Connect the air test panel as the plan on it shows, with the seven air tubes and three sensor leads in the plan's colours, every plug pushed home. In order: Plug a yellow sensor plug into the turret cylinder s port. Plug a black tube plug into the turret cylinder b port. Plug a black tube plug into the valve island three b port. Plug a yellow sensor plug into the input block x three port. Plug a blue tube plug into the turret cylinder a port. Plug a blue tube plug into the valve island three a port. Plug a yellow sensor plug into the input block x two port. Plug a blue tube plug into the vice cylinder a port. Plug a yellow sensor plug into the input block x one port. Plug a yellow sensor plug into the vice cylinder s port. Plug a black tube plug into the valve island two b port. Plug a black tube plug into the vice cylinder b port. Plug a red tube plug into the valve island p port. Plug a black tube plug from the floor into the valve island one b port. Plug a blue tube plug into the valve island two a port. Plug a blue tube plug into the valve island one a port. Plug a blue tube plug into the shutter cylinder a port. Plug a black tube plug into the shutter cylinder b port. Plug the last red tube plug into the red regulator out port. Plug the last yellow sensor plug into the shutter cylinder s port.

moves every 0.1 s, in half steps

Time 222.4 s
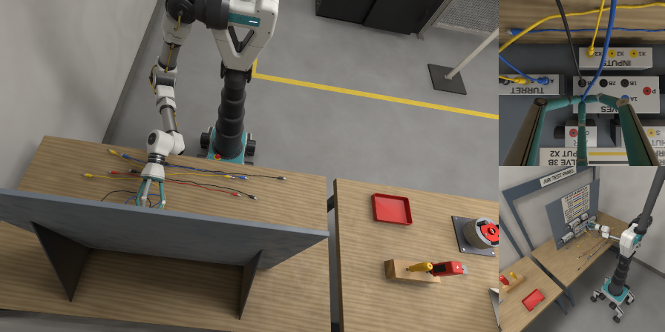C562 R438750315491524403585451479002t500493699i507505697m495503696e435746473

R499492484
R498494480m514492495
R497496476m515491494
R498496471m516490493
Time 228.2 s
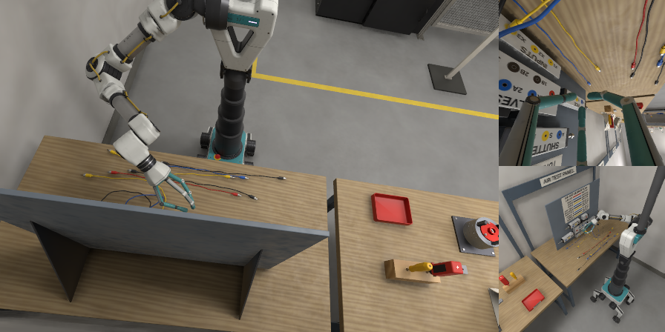C562 R478746328565564459573465559025t500481699i517510700m483509700e392708442

R554510501501454504500
R554514501501452504500
R556516501501452504500
R560528500499454504500
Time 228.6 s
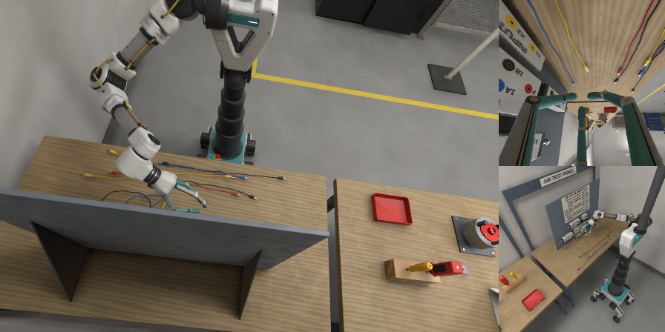C562 R488749329572566479554465577025t500481699i517510700m483509700e399707431

R565544496499454504500
R568566489499458504500
R566588483499466504500
R559598481499476504500
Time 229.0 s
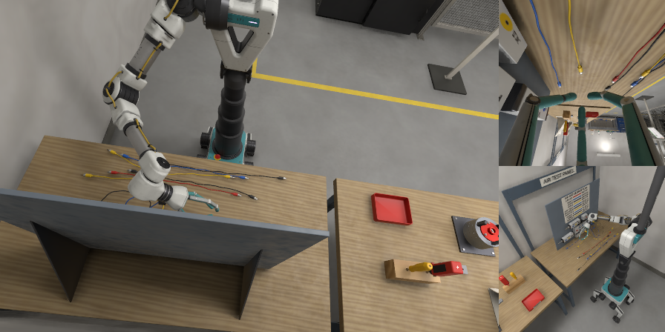C562 R499761328574567496535467588025t500481699i517510700m483509700e411709418

R548598484
R534578486499494502500
R521556492
R511532495
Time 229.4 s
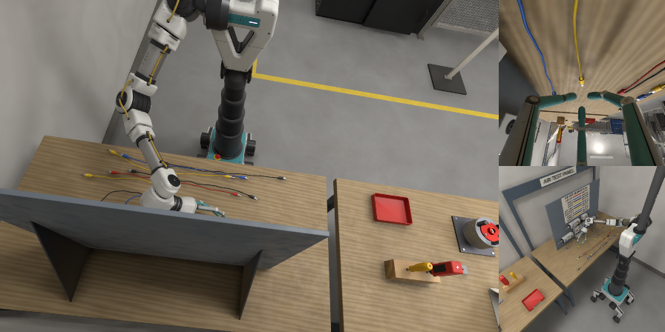C562 R504775326574568500531467589025t500481699i517510700m483509700e422713413

R506516498
hold
hold
hold
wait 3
